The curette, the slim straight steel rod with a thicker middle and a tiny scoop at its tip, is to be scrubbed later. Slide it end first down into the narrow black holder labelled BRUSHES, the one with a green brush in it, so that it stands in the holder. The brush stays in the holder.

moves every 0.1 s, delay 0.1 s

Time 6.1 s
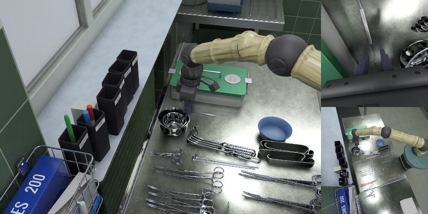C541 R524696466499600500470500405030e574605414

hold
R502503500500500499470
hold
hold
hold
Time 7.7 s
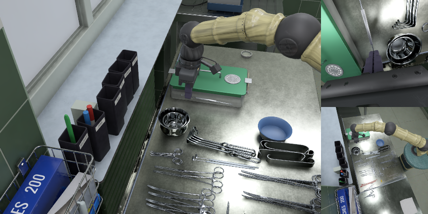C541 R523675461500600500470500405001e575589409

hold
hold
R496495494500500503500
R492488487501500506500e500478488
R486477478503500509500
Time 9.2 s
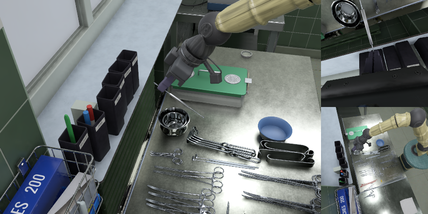C541 R499636424445582515472499404001e589548384

R478461464505500515500
R478461463504499516500
R479461464504499516500
R479461464504500516500
R479461463504500516500
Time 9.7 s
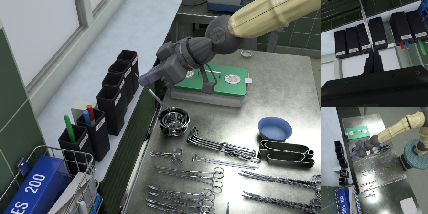C541 R487615404424562521472499404001e596540373

R479460463505500516500
R480461464505499516500
R480460463505499517500
R479461464504500517500
R476464466504500516500
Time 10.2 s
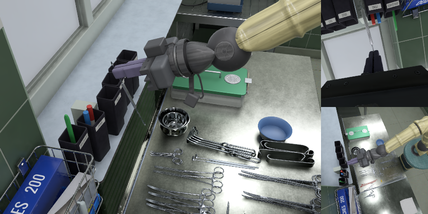C541 R475594384409534525473499404001e597536363

R473469470505500516500
R468478480505500516500e477516499
R466488489504500515500e471522505
R470497498503500512500e472522505
R479502500502499508500e479518504
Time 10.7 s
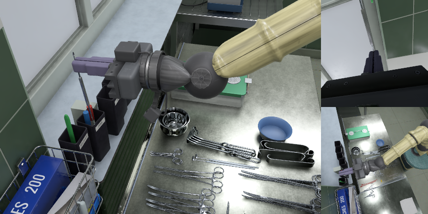C541 R459582373404506527473500404001e588543359

R490501501
hold
R501500501500500501500
hold
hold
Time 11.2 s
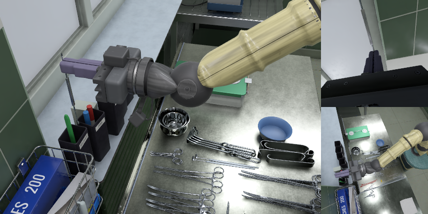C541 R455583374403500526474500403001e582548360

R500506501
R501512502
R500519502
R500523501
R500531500
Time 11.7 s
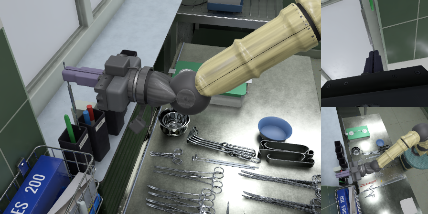C541 R455589374403500526474499403001e580549361

R501535499
R502538502500501501500
R503539503499500502500
R504537504499500503500
R505533503498500503500
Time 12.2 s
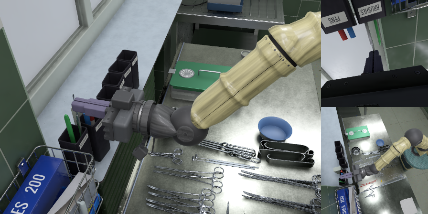C541 R456609374403498526474498403001e573557363

R503525502
R502516501499500502500
R502507500
hold
R500502498
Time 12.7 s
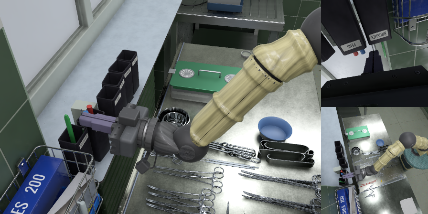C541 R457618375404495526474495404001e568564365

hold
R499502499500500499515
hold
hold
R501499500
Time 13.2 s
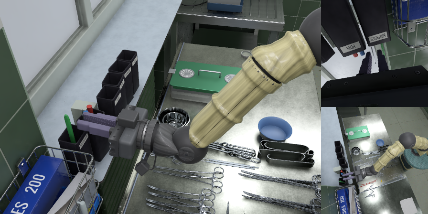C541 R456619375404495526474496404016e567565365

R504497500
R508499498
R514501495500500500513
R527500491
R538499488500500500522
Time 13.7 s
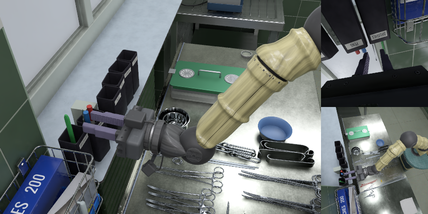C541 R462619374404495526474496404029e569563365

R543499488
R542500489500500500510
R533500492
R523500495
R511500498
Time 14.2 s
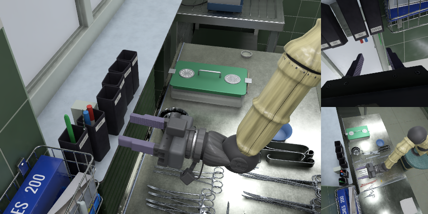C541 R482619368404496526474496404060e576554362

hold
R500499500
hold
hold
hold
hold
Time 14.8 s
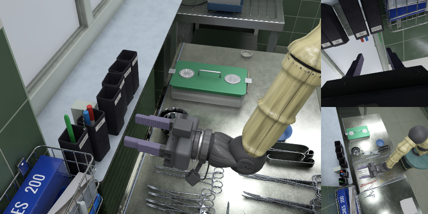C541 R484619368404496526474496404060e577553362

hold
hold
R500500500
R499500502
hold
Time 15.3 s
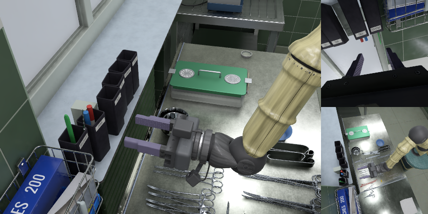C541 R484619367404496526474496404060e577553361

hold
hold
hold
hold
R501500499
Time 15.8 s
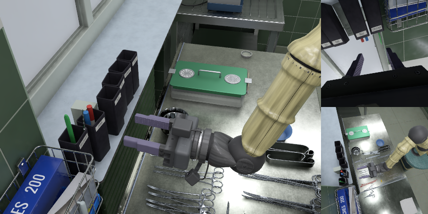C541 R483619368404496526474496404060e577553362

hold
hold
hold
hold
hold
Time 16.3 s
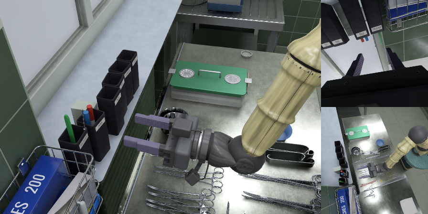C541 R483619368404495527474496404060e577553362

done
